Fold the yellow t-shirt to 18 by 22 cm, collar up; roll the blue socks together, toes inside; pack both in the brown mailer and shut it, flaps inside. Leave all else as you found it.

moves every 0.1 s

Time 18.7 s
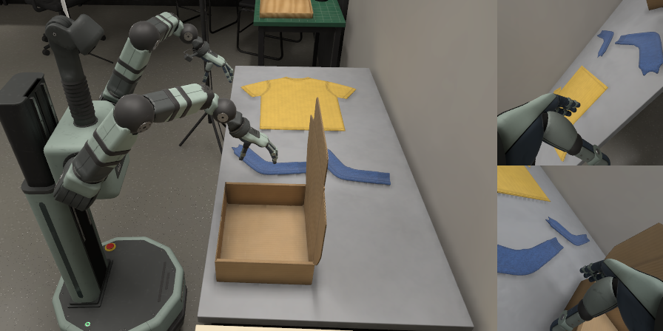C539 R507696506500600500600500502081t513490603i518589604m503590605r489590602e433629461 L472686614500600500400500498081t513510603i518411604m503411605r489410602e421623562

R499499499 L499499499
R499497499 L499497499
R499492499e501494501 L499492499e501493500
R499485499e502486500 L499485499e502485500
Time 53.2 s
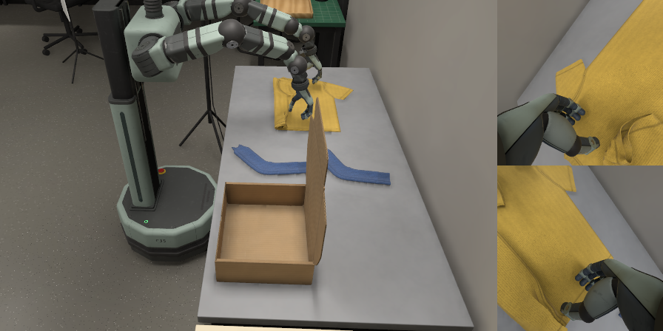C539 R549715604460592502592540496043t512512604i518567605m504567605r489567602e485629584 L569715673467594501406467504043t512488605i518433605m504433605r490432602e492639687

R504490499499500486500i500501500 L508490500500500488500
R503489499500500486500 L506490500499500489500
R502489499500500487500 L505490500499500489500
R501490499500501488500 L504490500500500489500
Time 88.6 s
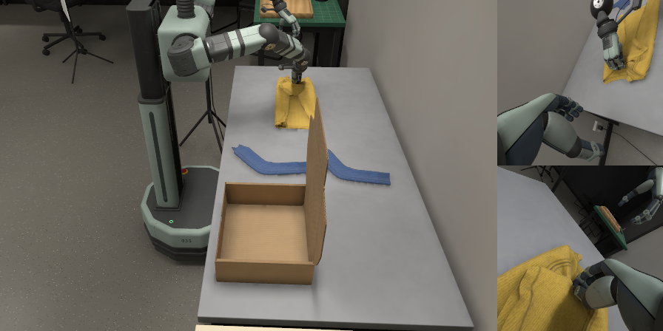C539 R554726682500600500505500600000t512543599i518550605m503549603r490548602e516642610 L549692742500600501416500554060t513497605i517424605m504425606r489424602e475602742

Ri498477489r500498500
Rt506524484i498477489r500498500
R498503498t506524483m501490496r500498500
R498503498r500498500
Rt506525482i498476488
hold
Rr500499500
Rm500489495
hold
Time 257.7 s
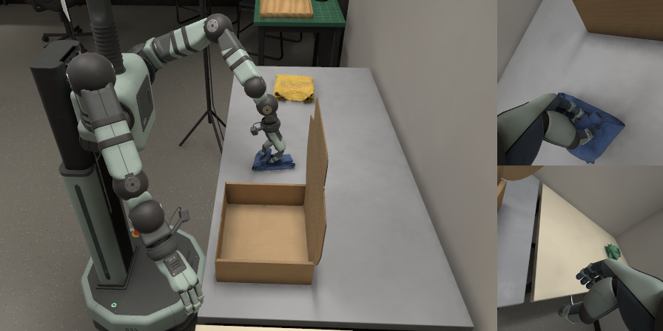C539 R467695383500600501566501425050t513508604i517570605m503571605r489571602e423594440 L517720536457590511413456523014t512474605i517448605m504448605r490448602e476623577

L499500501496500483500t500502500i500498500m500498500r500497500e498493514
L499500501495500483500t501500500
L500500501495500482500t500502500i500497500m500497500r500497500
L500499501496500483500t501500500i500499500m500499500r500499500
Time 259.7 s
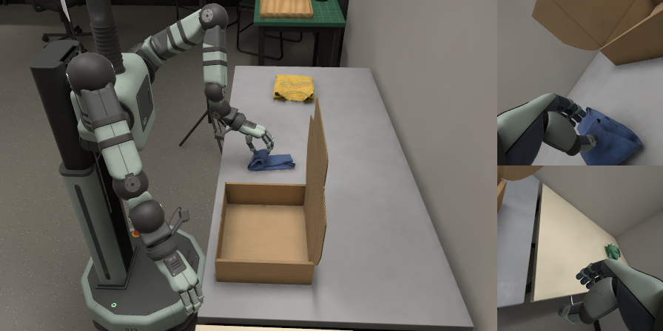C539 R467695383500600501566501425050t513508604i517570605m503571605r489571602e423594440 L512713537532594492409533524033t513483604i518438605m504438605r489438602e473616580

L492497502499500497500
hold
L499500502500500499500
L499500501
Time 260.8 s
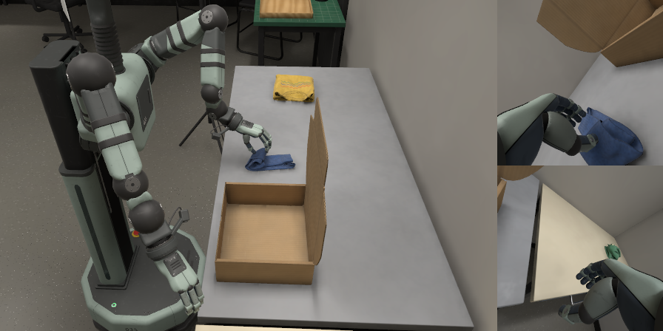C539 R467695383500600501566501425050t513508604i517570605m503571605r489571602e423594440 L511713538535593491410536524033t513483604i518438605m504438605r489438602e473616578

L489502501499500499500t499502501i500498500m500498500
L487503501r500498500e503507492
L487503502499500499500t500501500
L487503502499501499500t500502500i500498500m500498500r500498500
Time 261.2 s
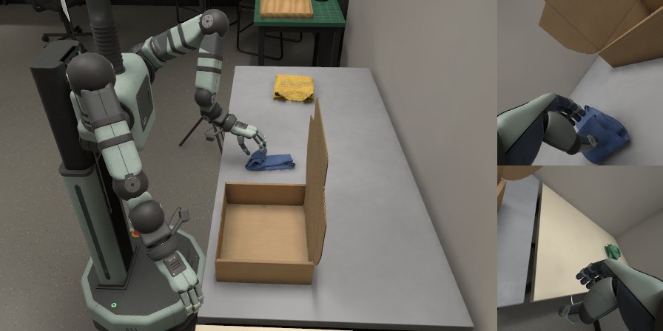C539 R467695383500600501566501425050t513508604i517570605m503571605r489571602e423594440 L505714538536593490410537524037t513485605i518436606m503436605r489436602e474618574

L488503501500501498500t500501500i500499500m500499500r500499500
L488503501500500498500t500502500i500498500m500498500r500498500
L488503501
L492506501
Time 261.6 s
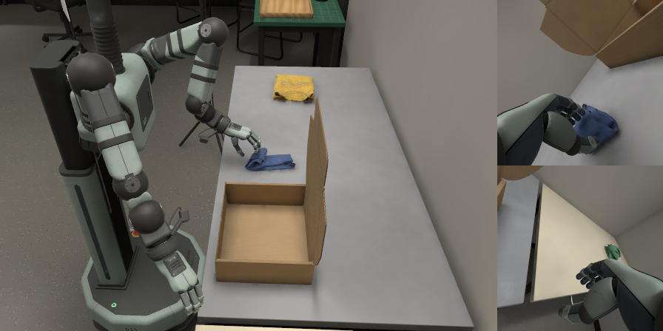C539 R467695383500600501566501425050t513508604i517570605m503571605r489571602e423594440 L501715538537592490411539524040t512487605i518434605m503434605r489434602e473622566

L496510501500500501500
L499511501500500502500
L500511501
L499511501500500502500
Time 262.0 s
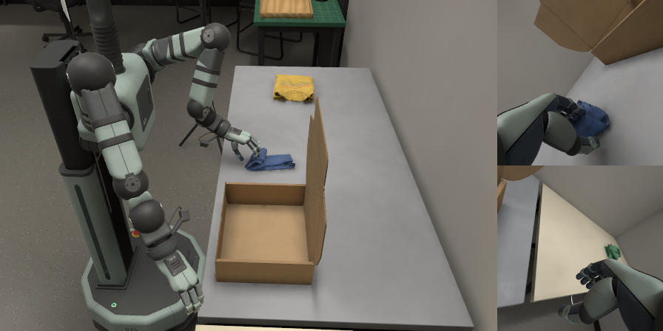C539 R467695383500600500566501425050t513508604i517570605m503571605r489571602e423594440 L501721538535593490410537525041t512487605i518434605m503434605r489434602e475626565

L499509500t500498500i500502500m500502500r500502500
L500506501t500495499r500505500
L500503500500500499500t501491498i500505499m500503499r500506500
L500500500500500498500t500497500i500503500m500503500r500502500
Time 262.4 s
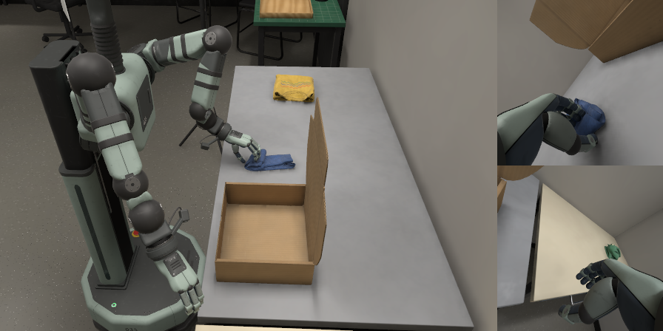C539 R467695383500600501566501425050t513508604i517570605m503571605r489571602e423594440 L501723538535593490410536524034t513483604i518436605m503435605r489438602e476628565

L500500500500500498500t500499500m500501500r500503500
L501500500499500498500t500496500i500503500m500502500r500504500
L501500500499500498500t500499500i500502500m500502500r500503500
L501500501t500498500i500504500m500505500r500502500
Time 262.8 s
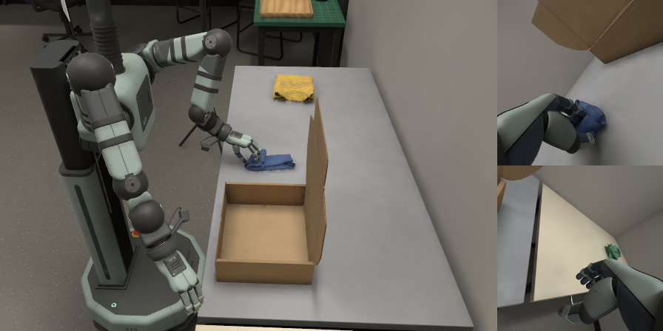C539 R467695383500600501566501425050t513508604i517570605m503571605r489571602e423594440 L502723538538592489411539524028t513479604i518440605m504438605r489441602e476630564

L501499500t500498500i500505500m500505500r500503500
L501498500m500505500
Li500501500m500501500r500504500
L500499501t500494499i500503499m500501499r500504500
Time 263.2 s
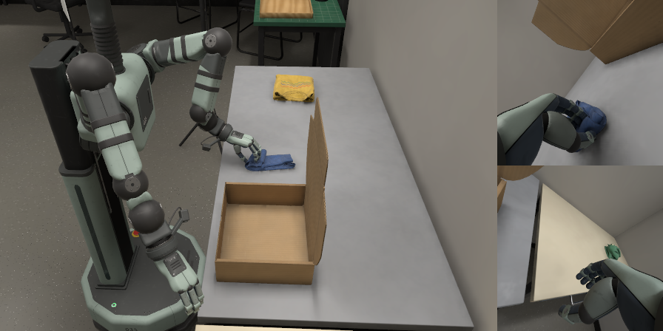C539 R467695383500600501566501425050t513508604i517570605m503571605r489571602e423594440 L503723537538592489411539524022t513478604i518444605m504443605r489444602e476629564

L500499500t500489498i500506499m500502499r500504500
L500499500m500503499
Li500504499r500502500
Lt501495499i500503499m500503500r500503500
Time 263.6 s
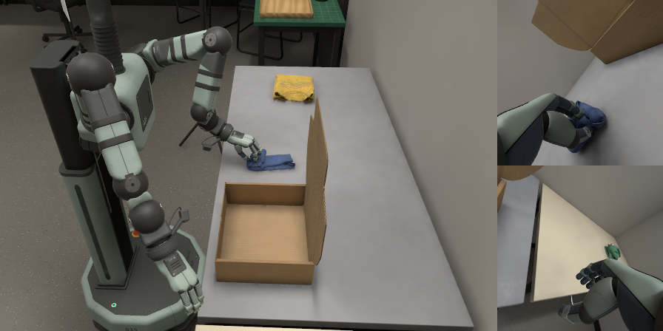C539 R467695383500600501566501425050t513508604i517570605m503571605r489571602e423594440 L504723537538592489411539524007t513468602i518449604m504446604r489449602e476628565

Li500503499m500503500
hold
L499499502500500501500t500496499i500504500m500502500r500502500
L499498502501500503500m500502500r500502500
L499497501502500505500i500504499m500502500r500502500
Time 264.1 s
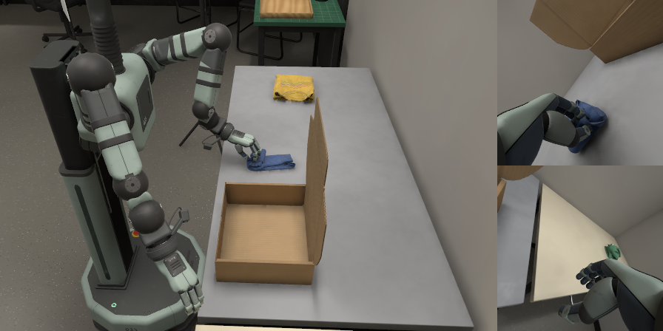C539 R467695383500600501566501425050t513508604i517570605m503571605r489571602e423594440 L504722538535593490410536525005t513467603i518451605m504448604r489451602e476626567

L499497500502500506500t500495499i499505499m500503500r500503500
L500496500501500507500
L501494500502500509500t500494498
L502492500503500511500t501493498i500505498m500503499r500502500
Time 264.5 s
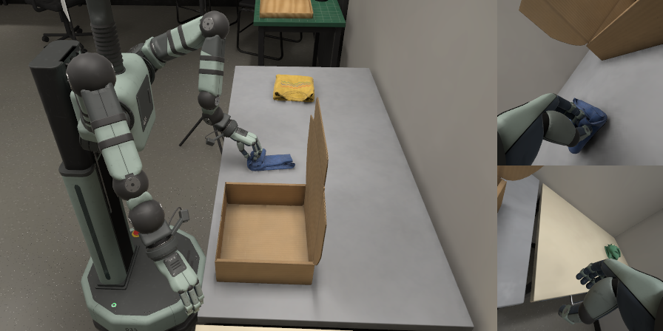C539 R467695383500600501566501425050t513508604i517570605m503571605r489571602e423594440 L504721538523597494406524526004t513467603i517451605m504450605r489454602e474619573

L502491500503500512500i500506498
L503491500503500513500
L503493500503500513500
L503494500503499514500r500501500
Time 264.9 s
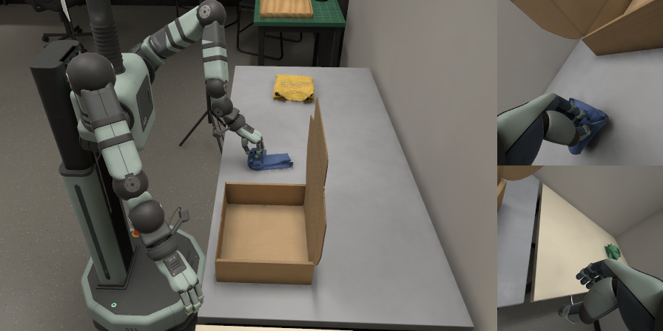C539 R467695383500600501566501425050t513508604i517570605m503571605r489571602e423594440 L505718537507600498404507526004t513467603i517452605m503451605r489455603e471613581

L504494500503498515500t500492497
L504494501503498515500
L504495501503498514500
L505496500503497514500
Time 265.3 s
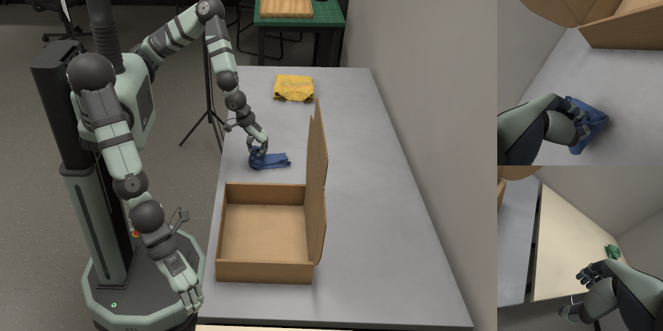C539 R467695383500600501566501425050t513508604i517570605m503571605r489571602e423594440 L506715537482598503404482523003t513467603i517452605m503451604r489455603e470612583

L504497500504497514500
L504498500503498514500
L503498500503498513500
L503499501503498512500
